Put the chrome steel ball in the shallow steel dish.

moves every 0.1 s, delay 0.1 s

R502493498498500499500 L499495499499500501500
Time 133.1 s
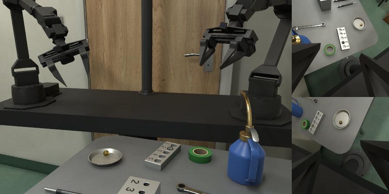C514 R449536431543583464411532466066 L544523415448580468443496582066

R507495497498499499500
R517498494496498500500
R532504490494496500500
R547509486491494501500
R557513484490492502500
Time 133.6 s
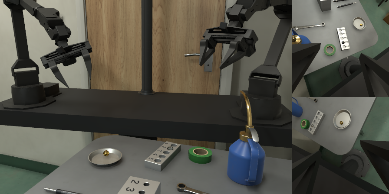C514 R454538430543582463412530464066 L544523415448580468443496582066

R563516482489491503491
R566517480488490503500
R567517479488490503494
R568516479488490503500
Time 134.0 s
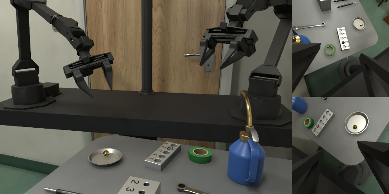C514 R470545425543581459414522454057 L544523415448580468443496582066

R568516479488490503494
R567517479488490503500
R565517478488491503496
R560518478489492503500
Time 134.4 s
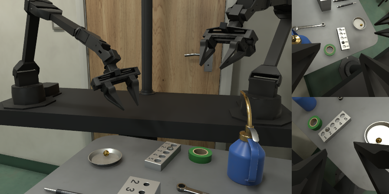C514 R491553419543578455419512443045 L544523415448580468443496582066

R553517479490492502500
R543516481491493501500
R533513482493495500500
R523509485495497500500
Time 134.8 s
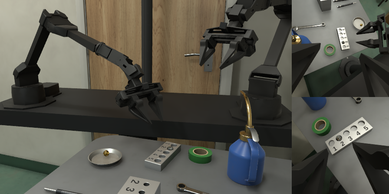C514 R508563413544575451424502435041 L544523415448580468443496582066

R516504489
R511499492
hold
hold
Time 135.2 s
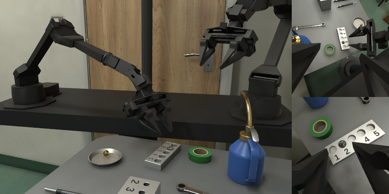C514 R513569410544575450426499433041 L544523415448580468443496582066

hold
R504489497498500498489
R506495492
R507502488498500498489
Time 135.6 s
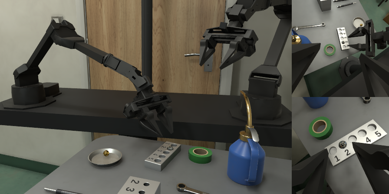C514 R514569410544575450426499433036 L544523415448580468443496582066

R508507484
R507508483
R506503485
R506498489
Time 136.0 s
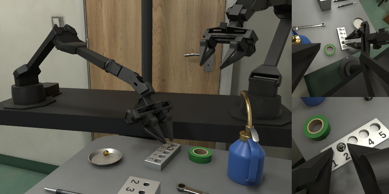C514 R515574407544575450426498433025 L544523415448580468443496582066

hold
hold
hold
hold
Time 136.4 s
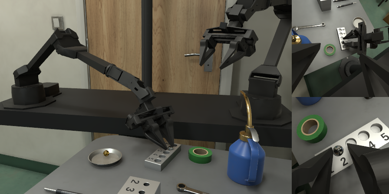C514 R516577405544575450426499433025 L544523415448580468443496582066

R506476496498500496500
R507464496497500494500
R507462499
R508463502
R508474502497500496500
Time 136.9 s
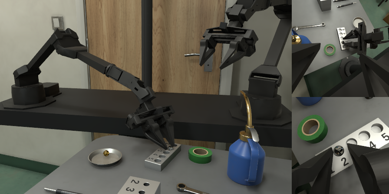C514 R516577405544575450426499433025 L544523415448580468443496582066

R508488501498499498500
R507494499
R506496497
hold
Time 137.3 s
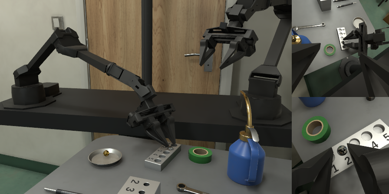C514 R517576406545574450426499433025 L544523415448580468443496582066

R505491496499500498500
hold
R503491497
hold
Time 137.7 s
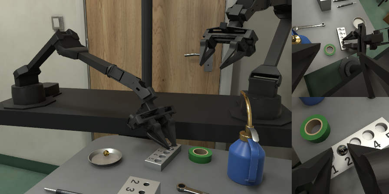C514 R517577406545574450426499433025 L544523415448580468443496582066

R503489497
R504478496498500497500
R505467495497500495500
R502464495
R499465494
R498476493497500497500
R500489492498500498500
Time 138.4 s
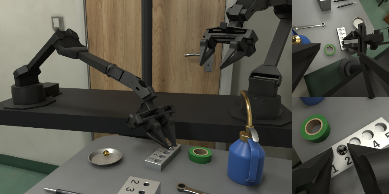C514 R517576406545574450426499433025 L544523415448580468443496582066

R502493493
R504495494
R504495495499500498500
hold
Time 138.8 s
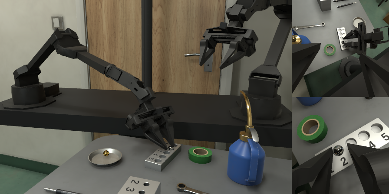C514 R516577405545574450426499433025 L544523415448580468443496582066

hold
hold
R502493497499500499485
hold
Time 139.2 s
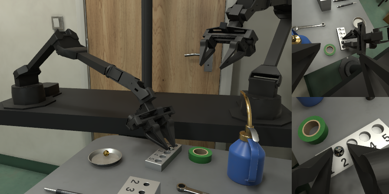C514 R516577405545574450426499433025 L544523415449580468443496582066

hold
hold
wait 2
R501493496499501499490
hold
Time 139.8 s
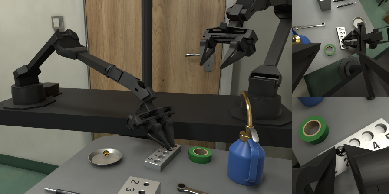C514 R517577405545574450426499432015 L544523415449580468443496582066

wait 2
R501490496
R503476495498500497500
R503459493496500495500
R495445492496503495500
R483435491497506495500
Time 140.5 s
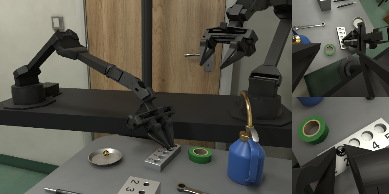C514 R516576405545574450426499433014 L544523415449580468443496582066

R464437488498508496500
R448451486499510498500
R436465485499511499500
R432473485499511499500
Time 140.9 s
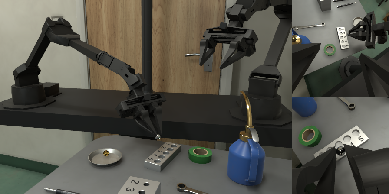C514 R502567402538575447419500441014 L544523415449580468443496582066

R434477486499510499500
R438482487499509499500
R449491488499508499500
R462500489498507499500
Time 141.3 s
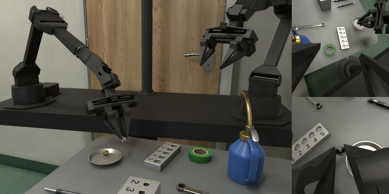C514 R483567399531577445414499450014 L544523415449580468443496582066

R479504492498506499500
R491503495497504499500
R499500497
hold
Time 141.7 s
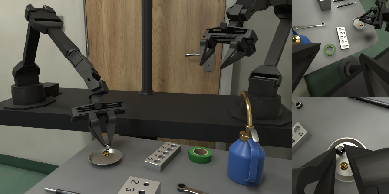C514 R474572397527577442410499457014 L544523415449580468443496582066

hold
hold
R502502500
R501509500500500499500
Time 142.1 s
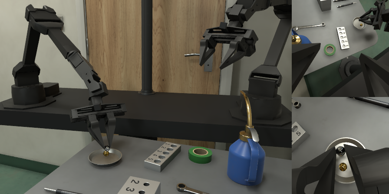C514 R474573396526577442410498457014 L544523415449580468443496582066

R501514500
R501513499
R501509498
hold
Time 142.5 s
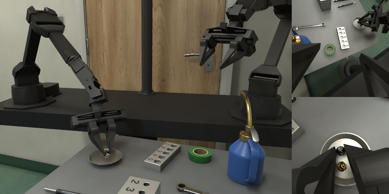C514 R474578397526578443410499457014 L544523415449580468443496582066

R501499498
hold
hold
R503487497498500498500
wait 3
R504487497498500498512
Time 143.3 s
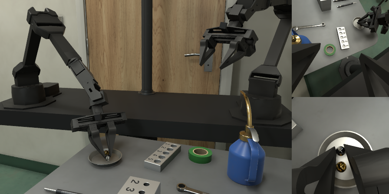C514 R474579397526577442410498457014 L544523415449580468443496582066

hold
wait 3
R504479495497500497500
R505467494495500495500
R502454497
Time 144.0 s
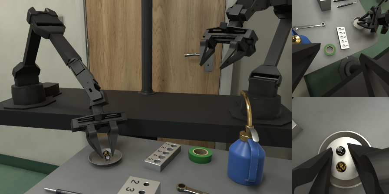C514 R474579397526577442410498457026 L544523415449580468443496582066

R498440502495500495519
R493433512
R489433521497500496529
R489438526
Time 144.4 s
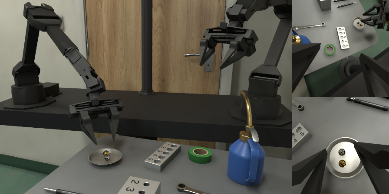C514 R472568398528576441410499457057 L544523415449580468443496582066

R490444528497499497509
R491451526
R492457522
R494466515
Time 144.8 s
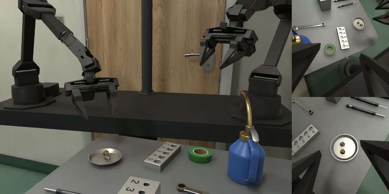C514 R468555407528575440410499456066 L544523415449580468443496582066

hold
hold
hold
hold
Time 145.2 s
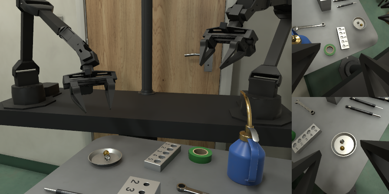C514 R467552410528575440410499456066 L544523415449580468443496582066

hold
hold
hold
hold
